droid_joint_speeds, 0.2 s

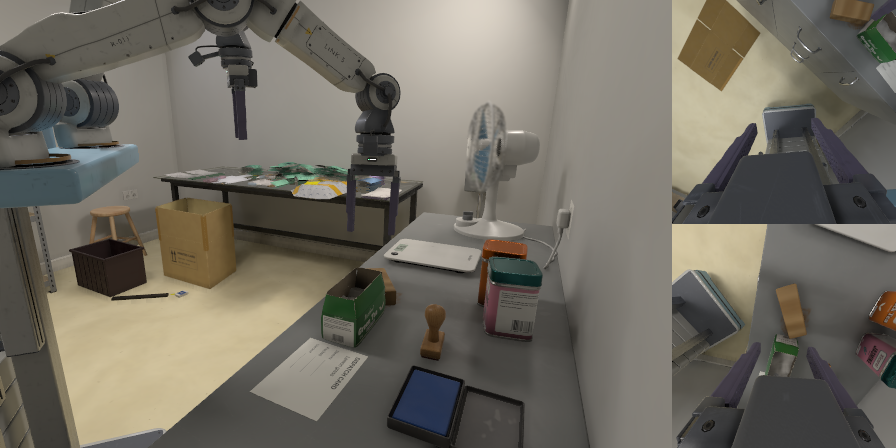R joints 2 58 66 -6 59 -55, 824 -228 150, -6 -8 -100, 82 -57 0, 68. L joints -26 13 111 0 56 26, 612 23 317, 0 0 -100, 0 -100 0, 80. Torso joints 823. Camera 537 -877 351, 31 91 -27, 95 -32 0

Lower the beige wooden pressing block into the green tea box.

[-0.19, 0.38, -0.46, 0.01, 0.03, -0.44, 0.15, 0.00, 0.00, 0.00, 0.00, 0.00, 0.00, 0.00, 0.000]
